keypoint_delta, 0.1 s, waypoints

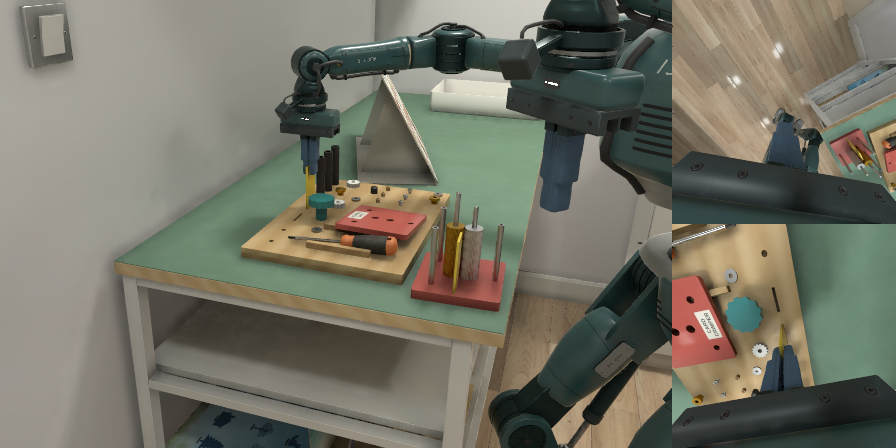R -47 406 1264, 0 100 0, -94 0 34, 3. L 207 207 565, 0 100 0, -45 0 89, 0. Base. Camera 1310, 1 39 92, 100 -1 0

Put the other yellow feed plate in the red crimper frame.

R502482499496500501504500498 L499500500499500504503500496 B500500500
